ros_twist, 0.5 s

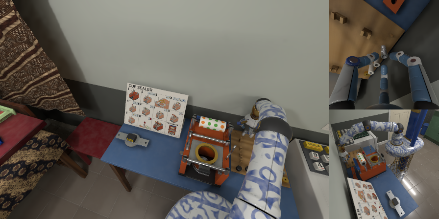R 710 -162 841, 15 -8 -98, 99 2 15, 30, tips 0 -23 147, 20 12 147, -20 12 147. Base. Camera 16 176 1605, 66 21 -72, 31 -95 0

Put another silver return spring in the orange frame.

twist: {linear: {x: 0.007, y: -0.003, z: -0.043}, angular: {x: 0.00, y: 0.01, z: -0.01}}
gripper: {position: 0.001}
thumb: {thumb_x: 0.000, thumb_y: 0.014, thumb_z: 0.000}
index: {index_x: -0.013, index_y: -0.007, index_z: 0.000}
middle: {middle_x: 0.013, middle_y: -0.009, middle_z: 0.000}
cmd_vel: {linear: {x: 0.000, y: 0.000}, angular: {z: 0.000}}
